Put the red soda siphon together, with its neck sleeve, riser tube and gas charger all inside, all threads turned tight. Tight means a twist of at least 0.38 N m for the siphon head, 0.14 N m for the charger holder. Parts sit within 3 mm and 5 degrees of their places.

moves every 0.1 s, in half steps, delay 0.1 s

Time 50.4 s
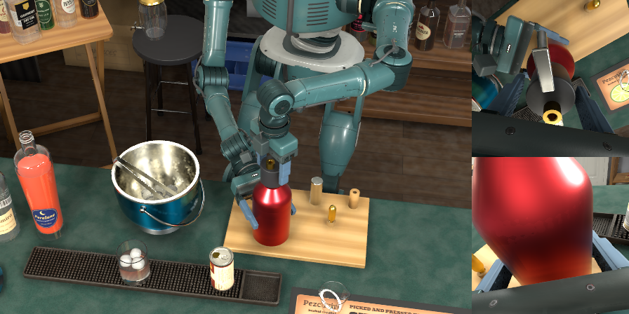C544 R521845555543525414411499455090e478836675 L517810558501600500559500419068e582764595

L500456500500462502500
L500442500500432502500
L500444500500404500500
L500462500500390498500
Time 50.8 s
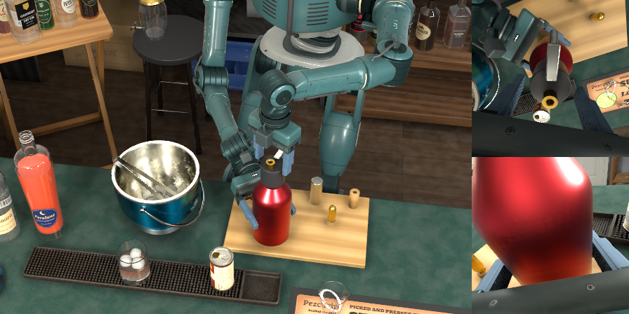C544 R521845555544525414411499455090e478836675 L517800559500600500586500449068e581758595

L500486500502386500500
L500500498502384500500
L500502498500386500500
L500500500500388500500
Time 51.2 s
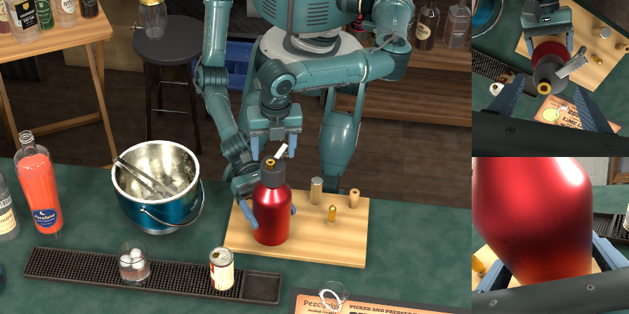C544 R521845555544525414411499455090e478836675 L517797558500600500598500522068e580757596

L500500500500386500500
L500500500502386500500
L500500500502386500500
L500500500500386500500
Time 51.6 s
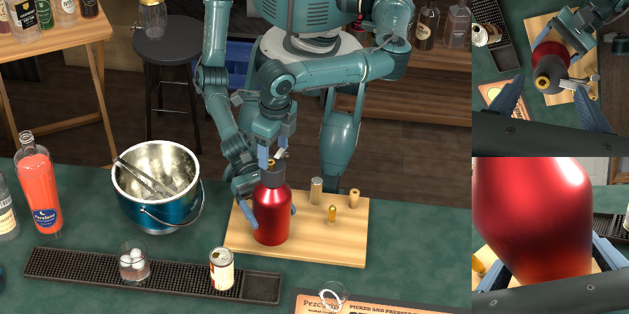C544 R521845555544525414411499455090e478836675 L517797558500600500546500589068e580757596

L500500502500386500500
L500500500500386500500
L500500500500386500500
L500500500500386500500
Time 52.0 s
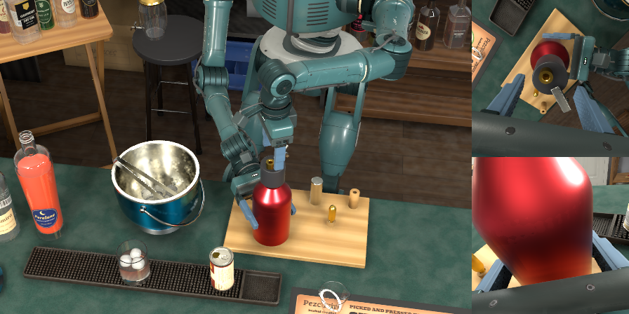C544 R521845555544525414411499455090e478836675 L517797558500600500462500592068e581757596

L500502500502386500500
L500522500502388500500
L500548500500394500500
L502558500500416500500
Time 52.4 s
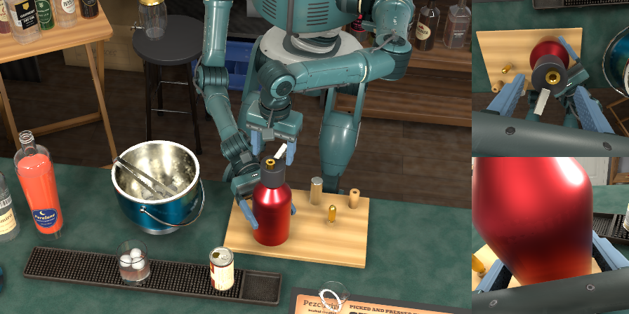C544 R521845555544525414411499455090e478836675 L517799558500600500405500532068e581758596

L502554500500446500500
L500536500500474500500
L498512500500492500500
hold
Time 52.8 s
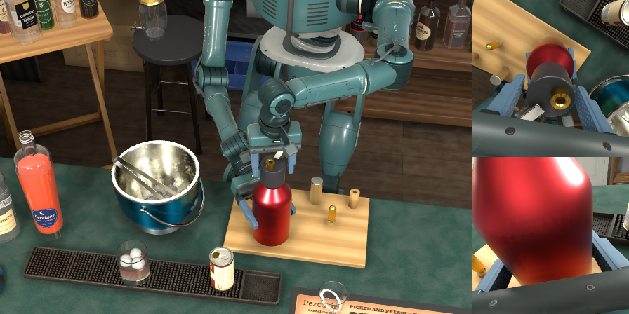C544 R521845555544525414411499455090e478836675 L517810558500600500401500487068e583763595

L500500500
L500500500500500500460
L500500500500500500460
L500500502500500500460
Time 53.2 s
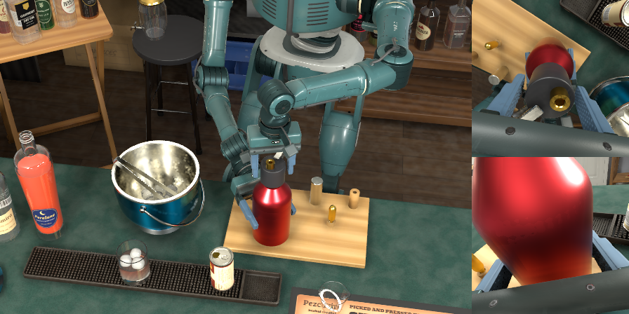C544 R521845555544525414411499455090e478836675 L517810558500600500401500486062e582763595

L500500502500500500460
L500500500500500500490
L500502500500500500490
L500502500500500500490
L500504500
hold
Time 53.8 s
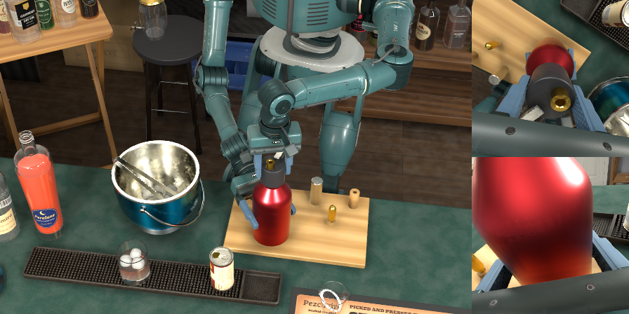C544 R521845555544525414411499455090e478836675 L517810558500600500401500486055e582763595

hold
L500504500500504500500
L500504500500532500500
L500502500500568500500
L500502500500588500500
L500504500500592500500
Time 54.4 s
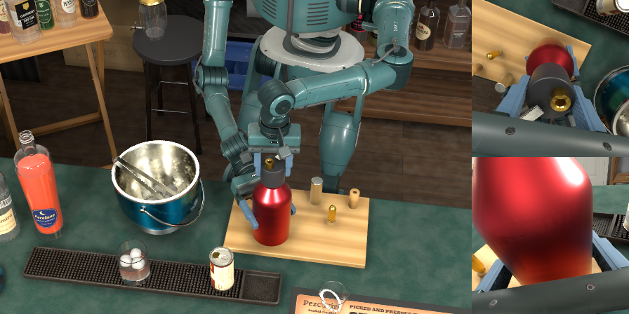C544 R521845555544525414411499455090e478836675 L517810558500600500402500520055e582763595

L500502500500590500500
L500502500500592500500
L500502500498592500500
L500502500498592500500
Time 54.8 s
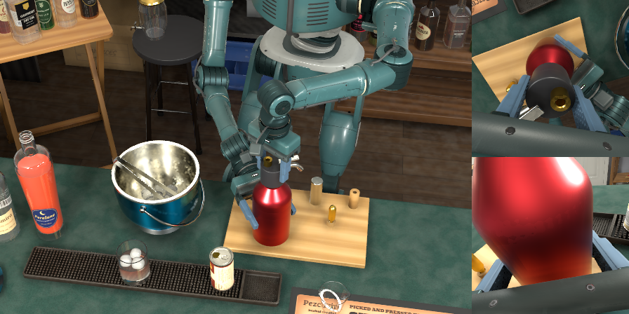C544 R521845555544525414411499455090e478836675 L517810558500600500431500573055e582763595

L500502500498590502500
L500502500498590502500
L500502500498592500500
L500502500498592500500
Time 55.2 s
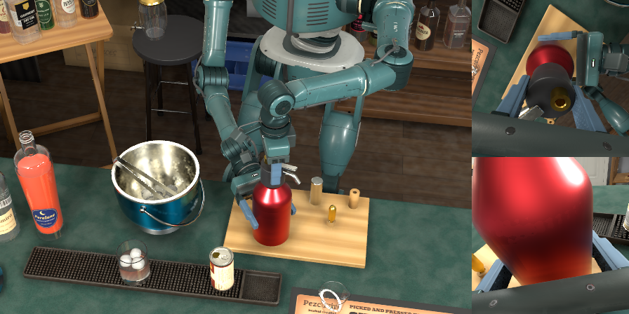C544 R521845555543525414411499455090e478836675 L517810559500600500494500600055e582763595

L500502498498592502500
L500502498498592502500
L500502498498592502500
L498502498498592502500
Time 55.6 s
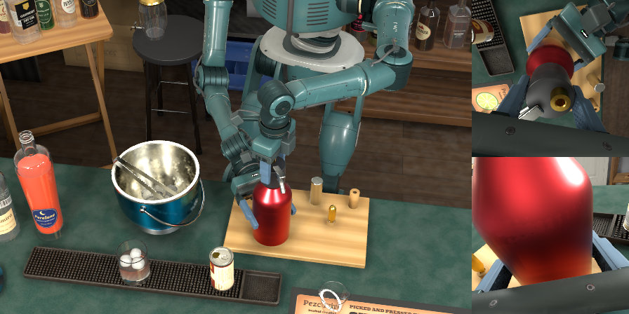C544 R521845555543525414411499455090e478836675 L517810559501600501566499575055e582763595

L500502498498592502500
L500502500498590502500
L500502498498592502500
L498502498500592502500
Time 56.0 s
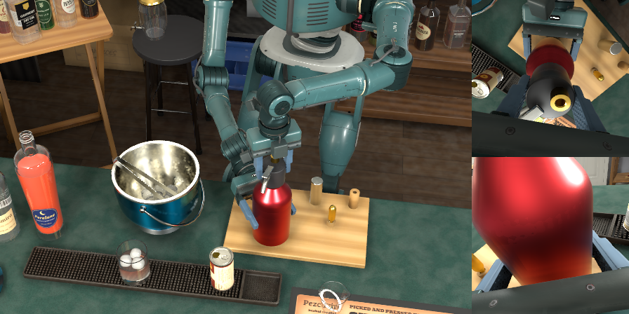C544 R521845555543525414411499455090e478836675 L517810559501600500597499524055e582763595

L498500498500592502500
L498500500500592504500
L500500500500592504500
L498500500500590504500
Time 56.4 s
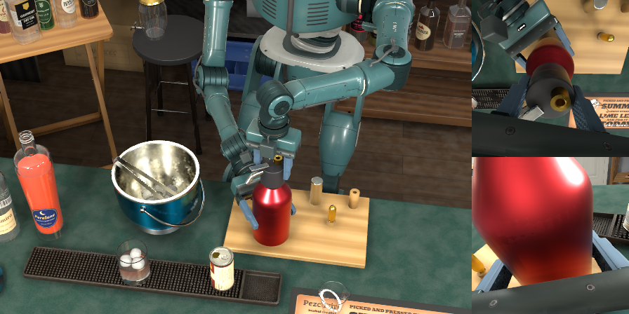C544 R521845555544526414411499455090e478836675 L517810558501600500589499455055e582764595

L498500500500568502500
L498500500500530502500
hold
hold
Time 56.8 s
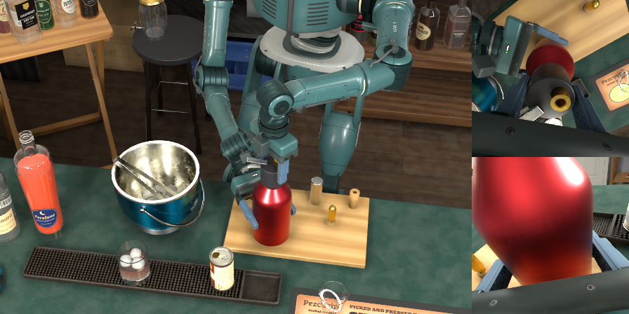C544 R521845555544525414411499455090e478836675 L517810559501600500559499419055e582764595

L500500500500500500514
hold
hold
hold
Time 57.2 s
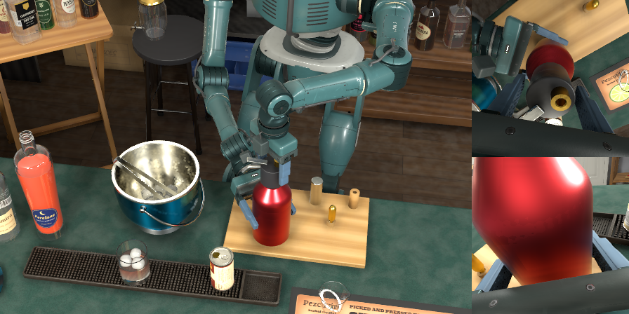C544 R521845555544525414411499455090e478836675 L517810559502600499559499419069e582763595

L500494500
L500472500500496504500
L498450500500492504500
L500442500500486500500
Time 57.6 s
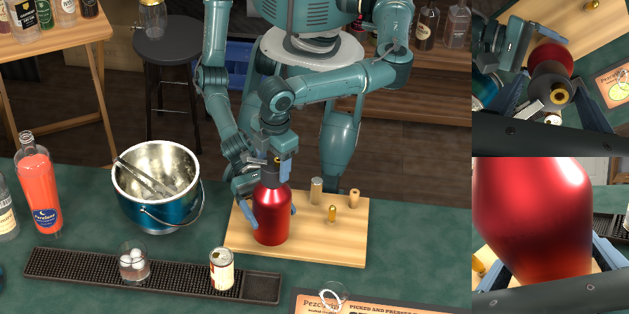C544 R521845555544525414411499455090e478836675 L517806558500600500561500420069e582762595

L500446500500472500500
L500470500502442500500
L500490500502414500500
L500500500502402500500
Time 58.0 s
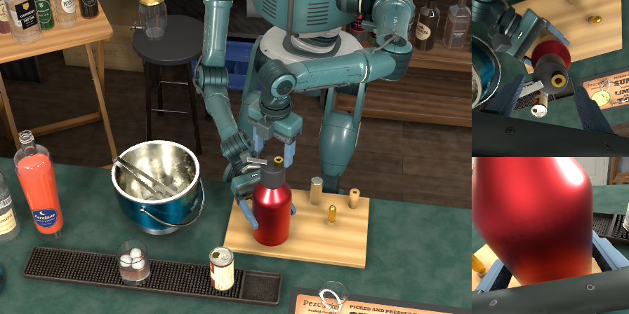C544 R521845555544525414411499455090e478836675 L517797559500600500588500453069e581757596

L500502500500400500500
L500502500500400500500
L500500500502402500500
L502500500502402500500
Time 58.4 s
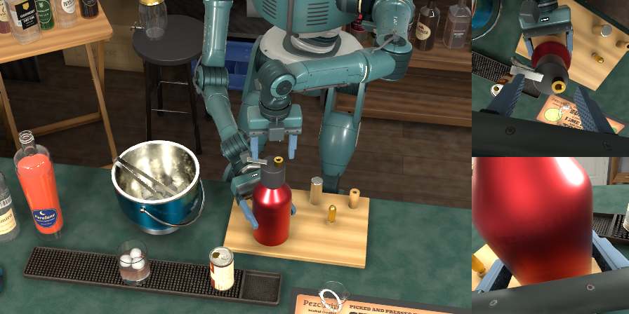C544 R521845555544525414411499455090e478836675 L517797559500600500598500517069e581757596

L500500500500402500500
L500500500500400500500
L500500500502400500500
L500500500502400500500
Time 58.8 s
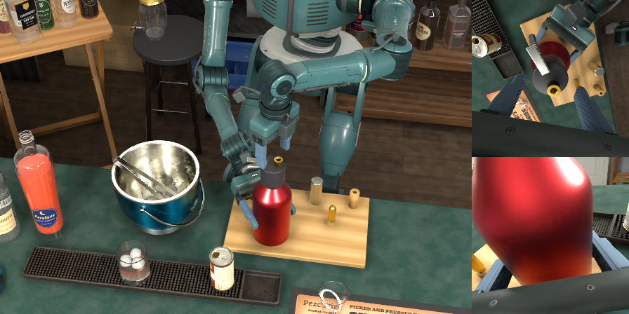C544 R521845555544525414411499455090e478836675 L517797559500600500560500580069e581757596

L500506500500400500500
L500530500500398500500
L500554500502400500500
L500560500502426500500
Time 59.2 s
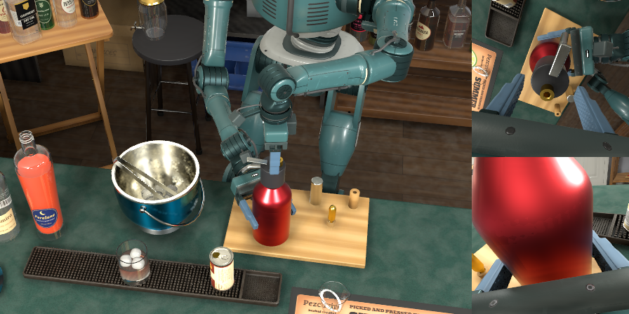C544 R521845555544525414411499455090e478836675 L517804559500600500478500598069e582760595

L500550500500454500500
L500528500500478500500
L500508500
hold
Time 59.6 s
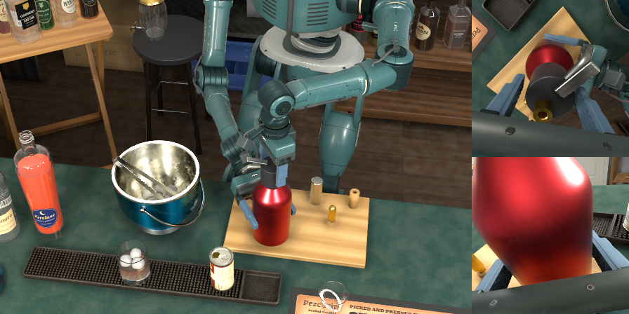C544 R521845555544525414411499455090e478836675 L517811558500600500458500591069e583763595

hold
L500500500500500500460
L500500500500500500460
L500500500500500500460
L500500500500502500460
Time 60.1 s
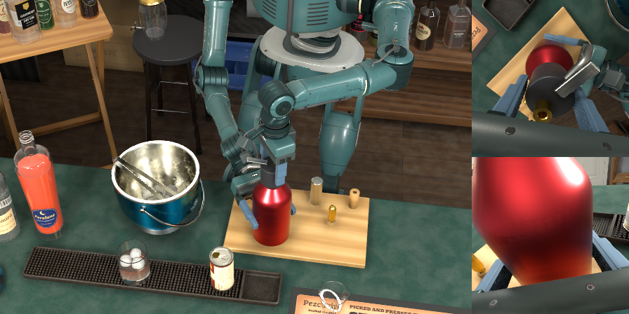C544 R521845555544525414411499455090e478836675 L517811559500600500458500591056e583763595

L500500500500502500490
L500500500500500500490
L500502500500500500490
hold
L500504500
hold
L500504500500508500500
